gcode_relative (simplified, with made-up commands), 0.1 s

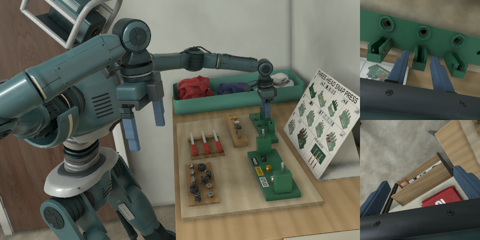R 383 -260 410, 0 0 -100, 0 100 0, 110. L 460 623 85, 0 0 -100, -42 91 0, 38. Base. Camera 763 -889 735, -40 83 -39, 92 38 -12

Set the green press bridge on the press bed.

T2 G91 G1 X0.3 Y0.3 Z-9.4
